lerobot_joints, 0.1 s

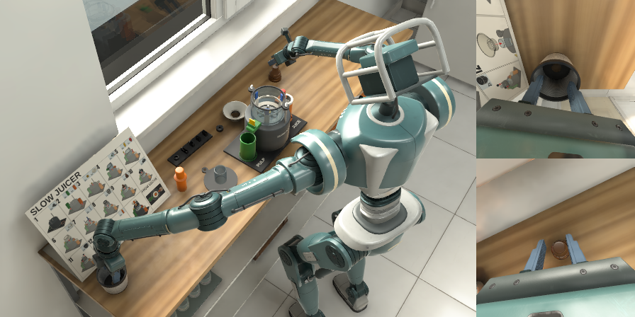R joints 76 18 -91 48 -120 42 36, 739 -166 878, 64 6 -76, 11 -99 1, 40. L joints 86 87 -121 39 -67 62 -137, 233 807 857, 0 14 -99, -100 -8 -1, 48. Torso joints 400. Base. Camera -565 865 2271, 53 -34 -78, -55 -84 0
{"right_j1.pos": 76.4, "right_j2.pos": 18.5, "right_j3.pos": -91.1, "right_j4.pos": 47.8, "right_j5.pos": -119.7, "right_j6.pos": 42.2, "right_j7.pos": 36.5, "right_grip.pos": 36, "left_j1.pos": 86.2, "left_j2.pos": 87.3, "left_j3.pos": -121.3, "left_j4.pos": 38.5, "left_j5.pos": -66.6, "left_j6.pos": 62.4, "left_j7.pos": -137.3, "left_grip.pos": 43, "t1.pos": 400.1, "forward.pos": 0.0, "left.pos": 0.0, "turn_left.pos": 0.0}

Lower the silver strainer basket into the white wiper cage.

{"right_j1.pos": 76.4, "right_j2.pos": 18.5, "right_j3.pos": -91.1, "right_j4.pos": 47.8, "right_j5.pos": -119.7, "right_j6.pos": 42.2, "right_j7.pos": 36.5, "right_grip.pos": 36, "left_j1.pos": 85.2, "left_j2.pos": 86.9, "left_j3.pos": -121.8, "left_j4.pos": 38.3, "left_j5.pos": -65.3, "left_j6.pos": 61.7, "left_j7.pos": -137.3, "left_grip.pos": 57, "t1.pos": 400.2, "forward.pos": 0.0, "left.pos": 0.0, "turn_left.pos": 0.0}
